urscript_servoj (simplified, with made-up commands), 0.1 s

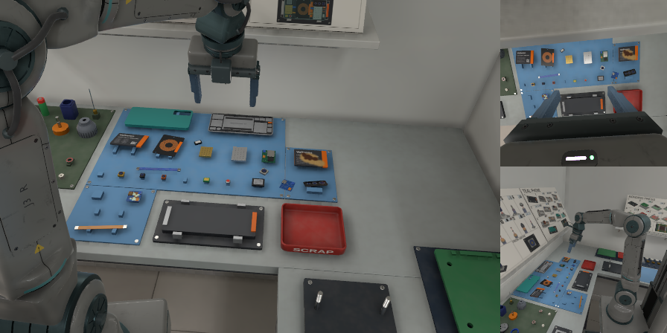R joints 13 1 -27 104 8 64 -33, 412 -254 232, 22 -3 -97, -17 -99 0, 91. Torso joints 376. Base. Camera -253 -221 666, 73 -9 -67, -10 -99 3
servoj([0.2234, 0.0137, -0.4669, 1.8154, 0.1362, 1.1228, -0.5703])
rq_move(43)
set_torso([0.376])
set_base([0.000, 0.000, 0.0000])

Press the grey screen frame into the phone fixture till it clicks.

servoj([0.2073, 0.0122, -0.4808, 1.8156, 0.1355, 1.1239, -0.5689])
set_torso([0.351])
set_base([0.000, 0.000, 0.0001])
